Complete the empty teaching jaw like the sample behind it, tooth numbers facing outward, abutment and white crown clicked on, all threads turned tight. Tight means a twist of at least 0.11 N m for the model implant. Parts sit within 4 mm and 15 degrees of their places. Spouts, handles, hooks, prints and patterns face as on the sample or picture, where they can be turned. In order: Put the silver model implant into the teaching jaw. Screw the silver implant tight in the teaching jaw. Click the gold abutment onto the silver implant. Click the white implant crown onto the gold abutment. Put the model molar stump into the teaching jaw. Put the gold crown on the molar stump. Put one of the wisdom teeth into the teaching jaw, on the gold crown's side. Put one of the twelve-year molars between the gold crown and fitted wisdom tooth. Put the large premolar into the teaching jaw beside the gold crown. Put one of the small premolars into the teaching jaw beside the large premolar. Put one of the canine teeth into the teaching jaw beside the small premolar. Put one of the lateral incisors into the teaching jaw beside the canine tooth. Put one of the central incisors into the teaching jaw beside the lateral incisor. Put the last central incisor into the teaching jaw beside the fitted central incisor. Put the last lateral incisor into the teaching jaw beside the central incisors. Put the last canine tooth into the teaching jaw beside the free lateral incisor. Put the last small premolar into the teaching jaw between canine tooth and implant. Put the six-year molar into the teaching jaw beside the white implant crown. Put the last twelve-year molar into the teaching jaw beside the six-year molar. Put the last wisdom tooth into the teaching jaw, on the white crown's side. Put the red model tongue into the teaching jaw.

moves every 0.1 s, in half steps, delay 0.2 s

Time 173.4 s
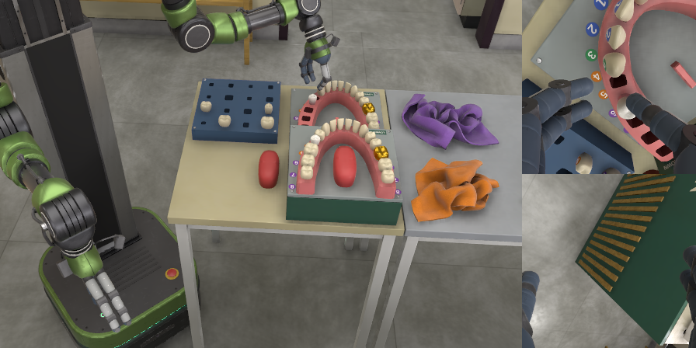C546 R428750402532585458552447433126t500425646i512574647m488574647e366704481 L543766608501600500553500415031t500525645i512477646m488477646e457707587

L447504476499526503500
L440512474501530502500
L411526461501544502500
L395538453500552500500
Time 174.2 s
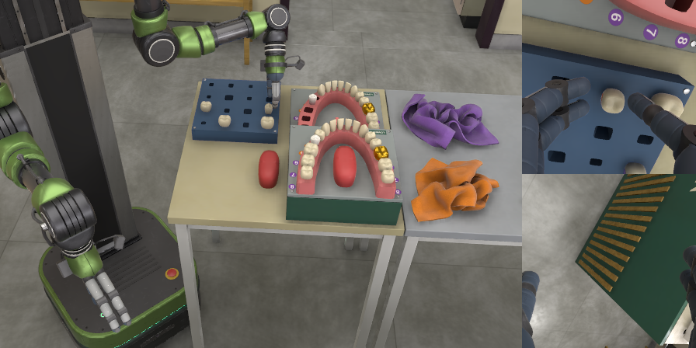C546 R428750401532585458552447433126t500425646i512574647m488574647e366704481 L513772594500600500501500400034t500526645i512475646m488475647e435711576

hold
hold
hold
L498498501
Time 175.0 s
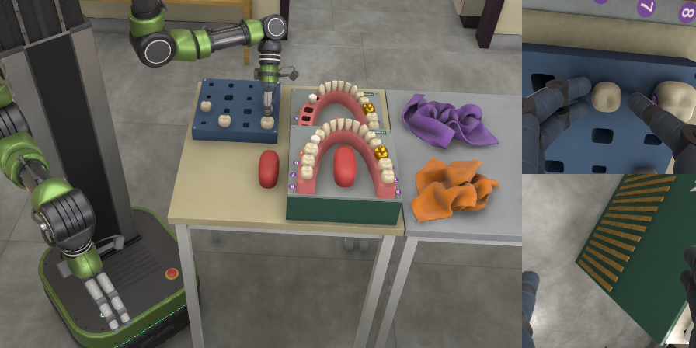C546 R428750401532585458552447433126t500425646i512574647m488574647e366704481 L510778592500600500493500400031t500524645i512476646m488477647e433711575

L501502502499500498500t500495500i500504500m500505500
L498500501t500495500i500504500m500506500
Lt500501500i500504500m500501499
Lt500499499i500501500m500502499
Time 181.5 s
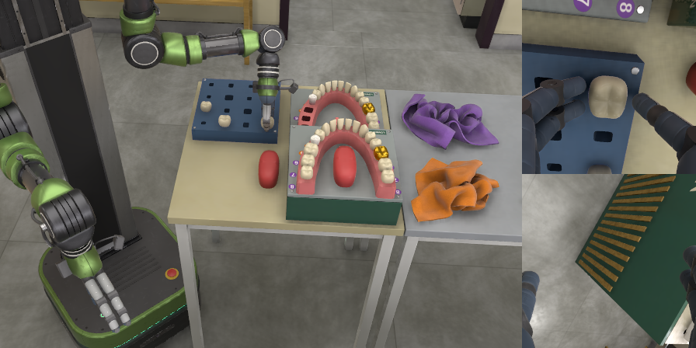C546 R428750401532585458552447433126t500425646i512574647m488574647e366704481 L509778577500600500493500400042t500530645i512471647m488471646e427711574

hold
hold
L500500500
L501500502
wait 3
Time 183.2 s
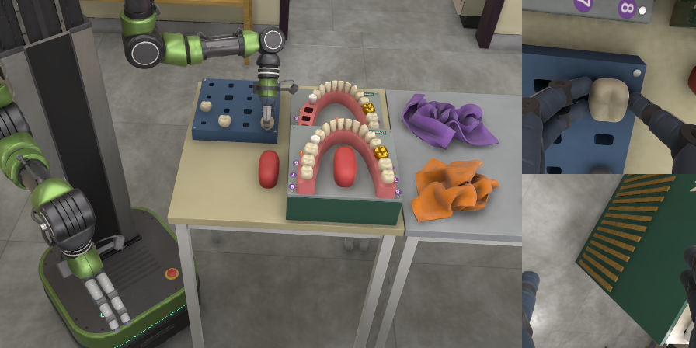C546 R428750401532585458552447433126t500425646i512574647m488574647e366704481 L509778577500600500493500400031t500525646i512477647m488476647e427711574

L498496501i500515495m500513496
L498492501
L498480501m500513496
L498466501500498500500
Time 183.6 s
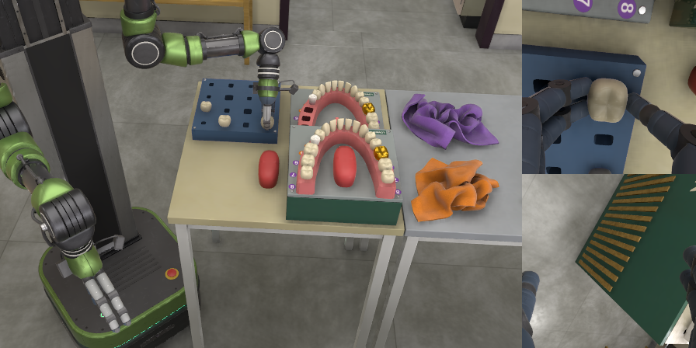C546 R428750401532585458552447433126t500425646i512574647m488574647e366704481 L509778577500600500493500400028t500522645i512477646m488477646e427711574

L498446501500488500500
L503428503500472500500
L516412509500446500500
L534408518500424500500
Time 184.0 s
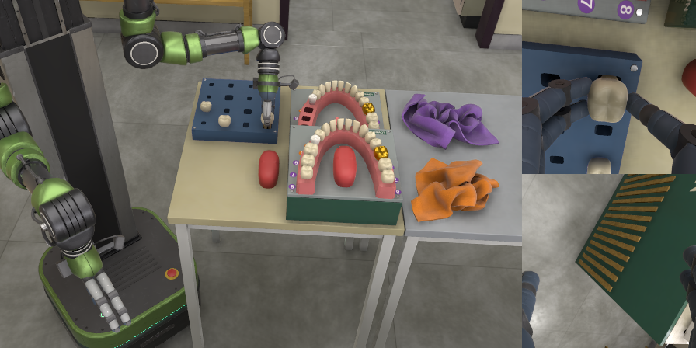C546 R428750401532585458552447433126t500425646i512574647m488574647e366704481 L509773577500600500496500400028t500522645i512477646m488477646e426711574

L559428531500410500500
L582458542500404500500
L596490547498404501500
L602512550499406498500
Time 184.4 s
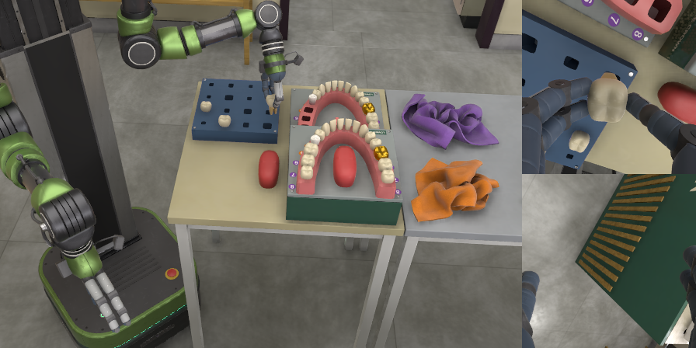C546 R428750401532585458552447433126t500425646i512574647m488574647e366704481 L514758580500600501536501407028t500522645i512477646m488477646e426710573

L594526546499412498500
L579530539501422497500
L556532529501440497500
L536532519501458497500
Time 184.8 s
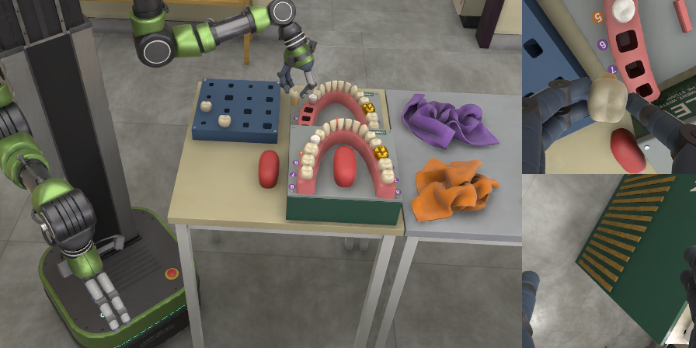C546 R428750401532585458552447433126t500425646i512574647m488574647e366704481 L532759588499600500581500441028t500522645i512477646m488477646e435711576

L518524509502476499500
hold
hold
L496500501
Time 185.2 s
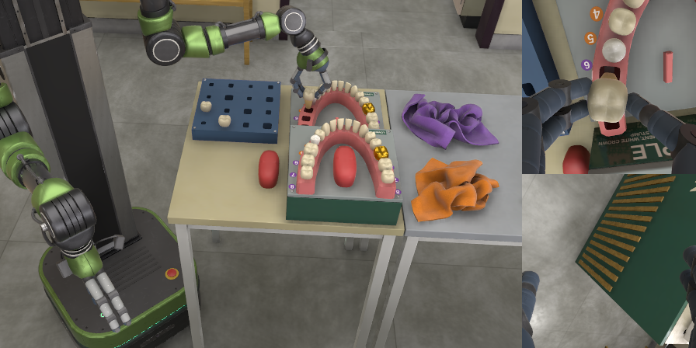C546 R428750401532585458552447433126t500425646i512574647m488574647e366704481 L540765592500600500595500468028t500522645i512477646m488477646e440711577

hold
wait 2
L498512501498500501500
L500526500
L500536500
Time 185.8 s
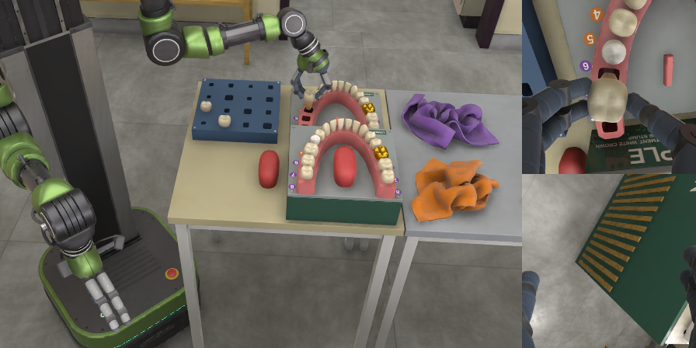C546 R428750401532585458552447433126t500425646i512574647m488574647e366704481 L541765592500600500595500469028t500522645i512477646m488477646e440711577

L498538501t500484495m500514495
L498538501
L498536501
L496536501
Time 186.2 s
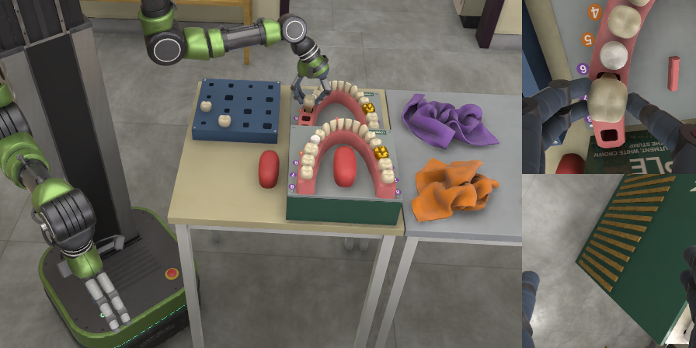C546 R428750401532585458552447433126t500425646i512574647m488574647e366704481 L541771592499600499595501469028t500522645i512477646m488477646e441710577

L496540501
L496530501
L496520501t500483494i500514496m500512497
L496520501499500503500
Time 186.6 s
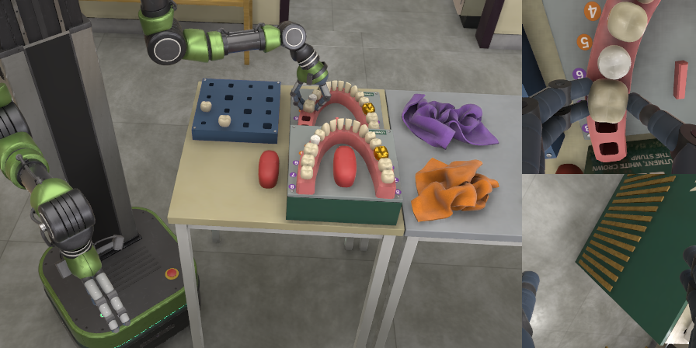C546 R427750401532585458552447433126t500425646i512574647m488574647e366704481 L541776592500600500595500469028t500522645i512478646m488477645e441710577

hold
hold
L496510501t500487496i500511497m500510498
L496500501t500496499i500504499m500504499
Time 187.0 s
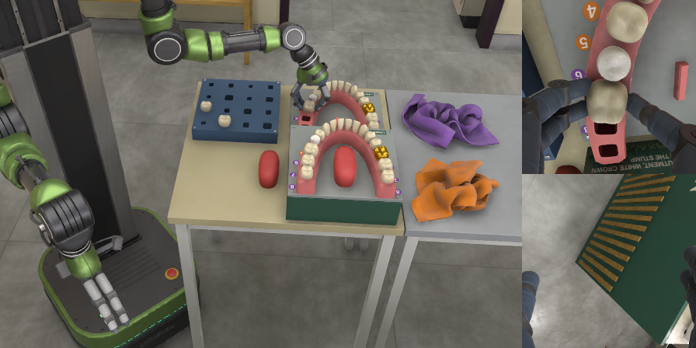C546 R427751401532585458552447433126t500425646i512574647m488574647e367704481 L541776592500600499595500470028t500522644i512477646m488477645e442710577

L496498501t500501500i500499500m500499500
L496492501500502500500t500502500i500498500m500498500
L494472500500510500500t500503500i500497500m500497500
L485448499500524500500
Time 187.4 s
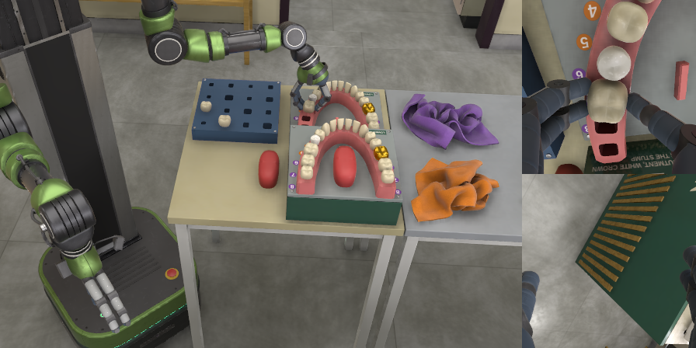C546 R428751401532585458552447433126t500425646i512574647m488574647e367704481 L541776592499600499595501470029t500523644i512477646m488476646e441711577

L455426492500544500500t500502500i500498500m500499500
L421422485500560500500t500503500i500498500
L382446477500572500500t500503501m500499501
L360480474500578500500
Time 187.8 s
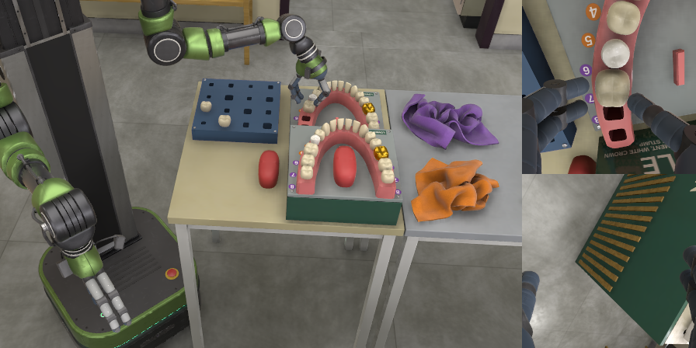C546 R428750402532585458552447433126t500425646i512574647m488574647e366704481 L538769592499600500590501457035t500526645i512474646m488473646e439711577

L346512470500582500500t500502501
L345528468498582501500m500499500
L345538468498582501500
L348542469498580501500
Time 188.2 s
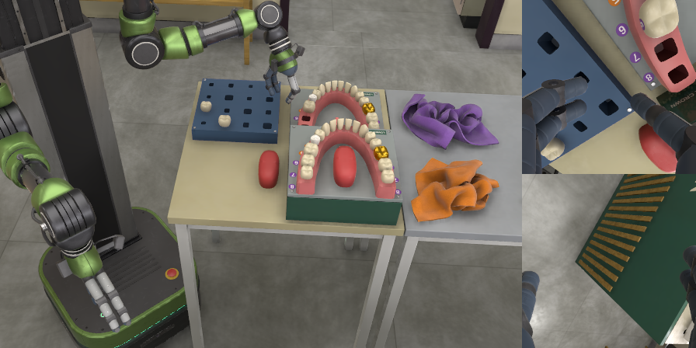C546 R428750402532585458552447433126t500425646i512574647m488574647e366704481 L516763587499600501562501422040t500529645i512472646m488472647e424710572

L358544473498576501500
L376546477498568501500i500499500
L412546484498550501500
L446542489499532503500
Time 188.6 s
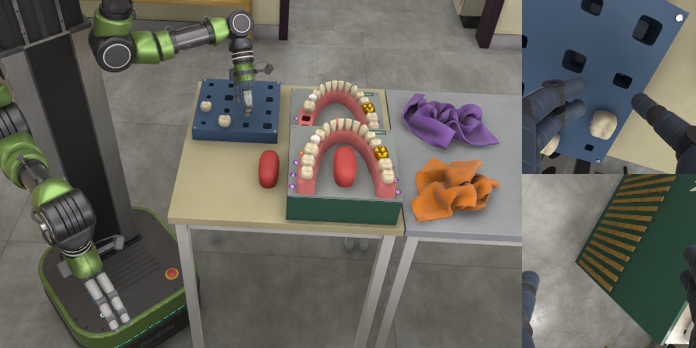C546 R428750401532585458552447433126t500425646i512574647m488574647e366704481 L492769582500600501523501403040t500529646i512472646m488472646e408707564

L476528498
L492514501501506502500
L499504503
hold
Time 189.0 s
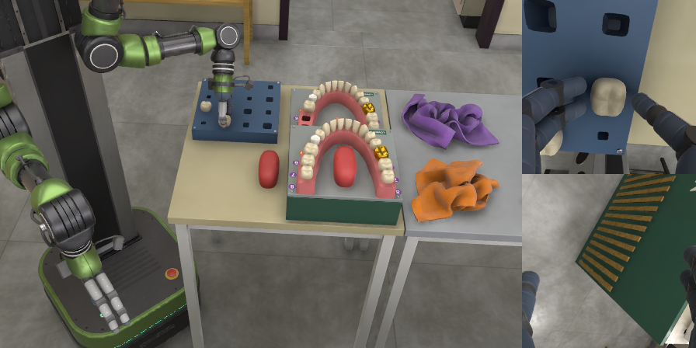C546 R428750401532585458552447433126t500425646i512574647m488574647e366704481 L477777579500600500494500400041t500529646i512472646m488471646e403704560

L498500501
Lt500495500i500503500m500504500
L498502501i500504500m500505500
L499506503t500495500i500504500
Lt500495500i500504500m500505500
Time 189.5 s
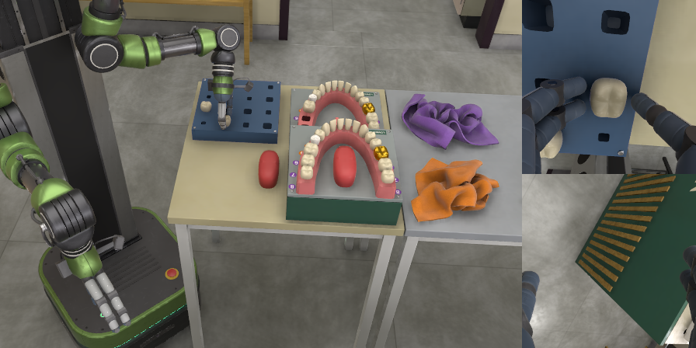C546 R428750401532585458552447433126t500425646i512574647m488574647e367704481 L477778579500600500493500400040t500529646i512472646m488472646e403704561

Lt500495500i500504500m500504500
Lt500495500i500504500m500505500
Lt500500499i500504500m500499500
Lt500495498i500502499m500503499
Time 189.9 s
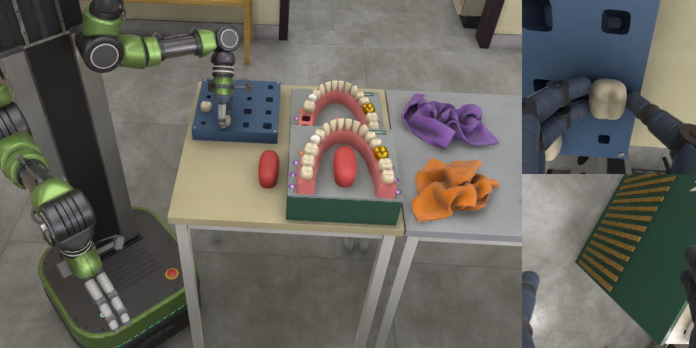C546 R428750401532585458552447433126t500425646i512574647m488574647e366704481 L477779579500600500493500400029t500523646i512477646m488477647e403705561

Lt500488496i500507498m500509498
Lt500481493i500512496m500514496
Lt500481493i500513496m500515495
L498498501i500514496
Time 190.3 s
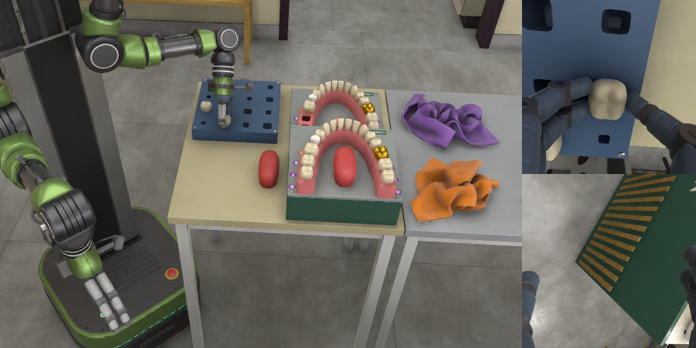C546 R428750401532585458552447433126t500425646i512574647m488574647e366704481 L477779579500600500493500400027t500521645i512478646m488478647e403705561

L499492503
L501480502
L501466502
L500440500
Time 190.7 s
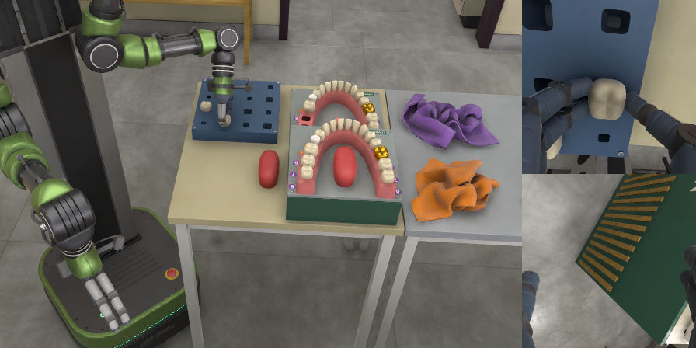C546 R428750401532585458552447433126t500425646i512574647m488574647e366704481 L477778579500600500493500400026t500521645i512478646m488478647e403705561

L506418500500492500500
L546420503500464500500
L591438507500434500500
L625462508500414500500
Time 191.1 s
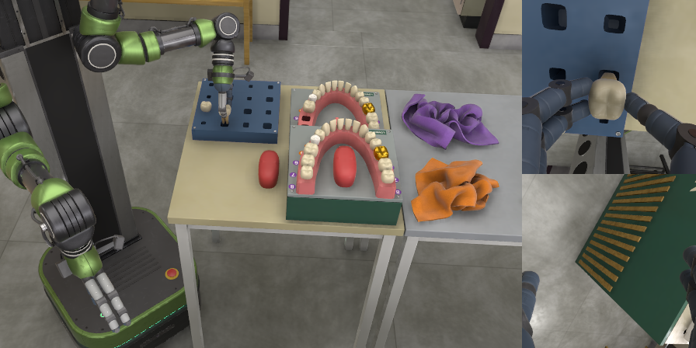C546 R428750401532585458552447433126t500425646i512574647m488574647e366704481 L478767579500600500496500400026t500521645i512478646m488478647e401704560

L640476507499404498500
L644486508499402498500
L644490508499402498500
L644492508499402496500
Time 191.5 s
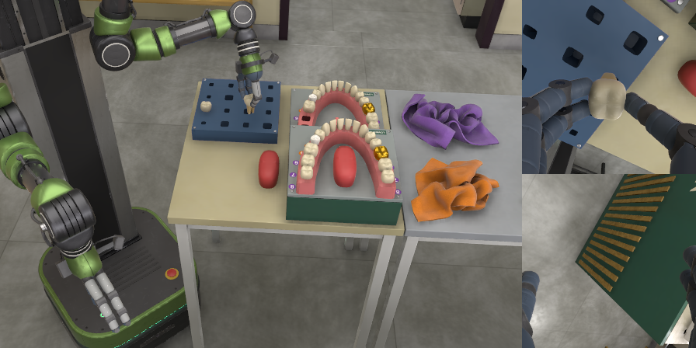C546 R428750401532585458552447433126t500425646i512574647m488574647e366704481 L500760580499600501546501411026t500521645i512478646m488478647e409707567

L642494507499404496500
L629500507501412496500
L612510506501424497500
L573526505501448497500
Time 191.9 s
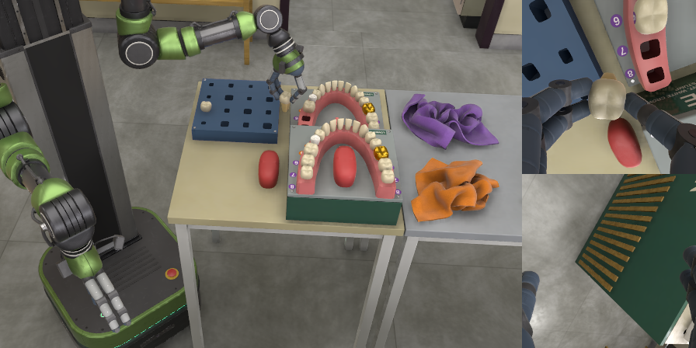C546 R428750401532585458552447433126t500425646i512574647m488574647e366704481 L525759582499600500588501453026t500521645i512478646m488478647e424710573

L537538504501472497500
L508532504
hold
hold
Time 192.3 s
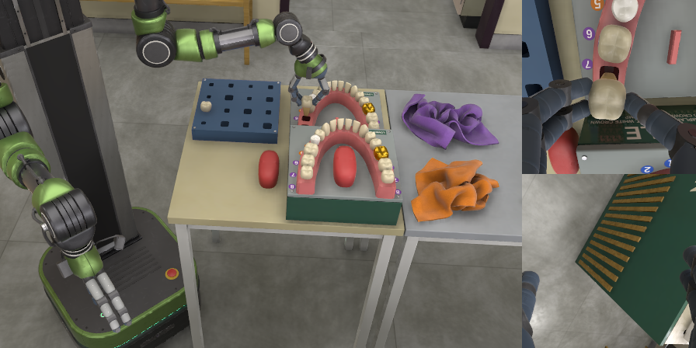C546 R428750401532585458552447433126t500425646i512574647m488574647e366704481 L538764582499600500598501480026t500521645i512478646m488478647e435711576

hold
L498500501
hold
L499506498498500501500
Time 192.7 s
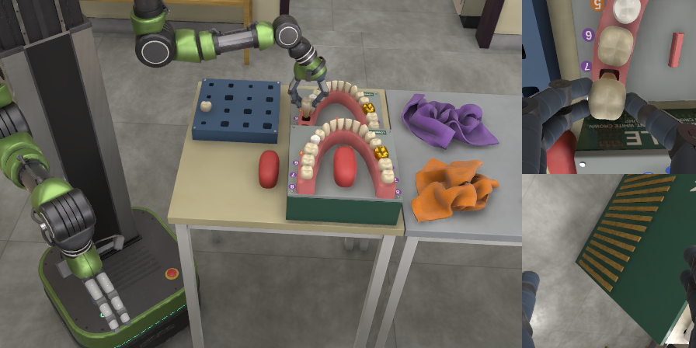C546 R428750401532585458552447433126t500425646i512574647m488574647e366704481 L538765582500600500598500481026t500521645i512478646m488478647e435711576

L501512497
L501518497499500503500
L500520500
L498526501
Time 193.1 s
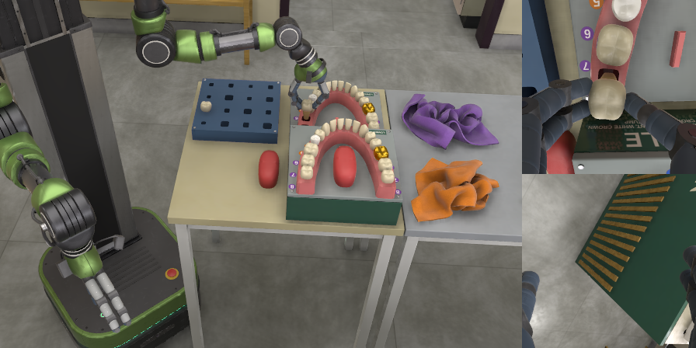C546 R428750401532585458552447433126t500425646i512574647m488574647e366704481 L538767582499600499598500481026t500521645i512478646m488478647e435711576

L498532501
L498536501
L498536501t500483494i500514495m500515495
L496540501
